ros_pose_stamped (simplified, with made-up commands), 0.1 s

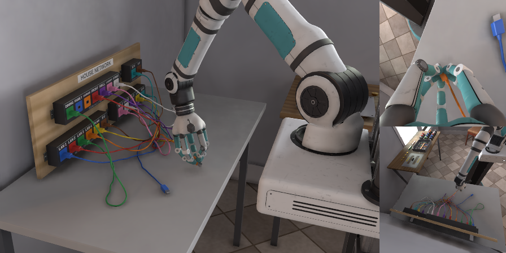R 432 -236 48, -30 16 -94, 83 -44 -34, 12, tips 0 -12 141, 10 -2 146, 11 9 143, -12 9 143, -12 -3 145. Base. Camera 72 907 707, 29 -86 -41, -94 -33 3
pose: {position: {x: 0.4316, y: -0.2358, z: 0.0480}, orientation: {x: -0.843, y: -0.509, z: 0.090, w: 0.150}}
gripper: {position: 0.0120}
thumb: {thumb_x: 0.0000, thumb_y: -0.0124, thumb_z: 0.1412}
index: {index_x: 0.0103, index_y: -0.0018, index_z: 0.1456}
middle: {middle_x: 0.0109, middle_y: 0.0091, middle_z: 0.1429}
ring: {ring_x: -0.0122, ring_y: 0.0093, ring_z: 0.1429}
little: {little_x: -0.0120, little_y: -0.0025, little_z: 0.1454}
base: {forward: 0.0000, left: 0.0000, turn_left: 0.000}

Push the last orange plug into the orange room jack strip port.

pose: {position: {x: 0.4314, y: -0.2359, z: 0.0342}, orientation: {x: -0.843, y: -0.509, z: 0.090, w: 0.150}}
gripper: {position: 0.0000}
thumb: {thumb_x: 0.0000, thumb_y: -0.0024, thumb_z: 0.1352}
index: {index_x: -0.0217, index_y: 0.0053, index_z: 0.1176}
middle: {middle_x: -0.0111, middle_y: -0.0079, middle_z: 0.1229}
ring: {ring_x: 0.0118, ring_y: -0.0067, ring_z: 0.1229}
little: {little_x: 0.0210, little_y: 0.0035, little_z: 0.1184}
base: {forward: 0.0000, left: -0.0001, turn_left: 0.000}
